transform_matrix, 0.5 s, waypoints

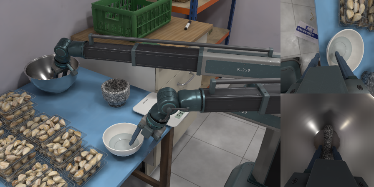R 329 -1041 43, -7 -42 -90, -99 16 0, 34. L 476 -465 40, 13 -37 -92, 2 -93 37, 54. Camera 1052 -56 746, -68 -47 -56, -57 82 -1
right matrix: -0.147 -0.987 -0.072 0.329 -0.891 0.163 -0.423 -1.041 0.429 0.002 -0.903 0.043; gripper: 0.034
left matrix: 0.991 0.022 0.131 0.476 0.069 -0.927 -0.368 -0.465 0.113 0.374 -0.921 0.040; gripper: 0.054

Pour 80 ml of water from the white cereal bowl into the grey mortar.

right matrix: -0.147 -0.987 -0.073 0.329 -0.890 0.164 -0.426 -1.041 0.432 0.002 -0.902 0.043; gripper: 0.048
left matrix: 0.991 0.022 0.131 0.476 0.069 -0.928 -0.367 -0.466 0.113 0.372 -0.921 0.040; gripper: 0.016
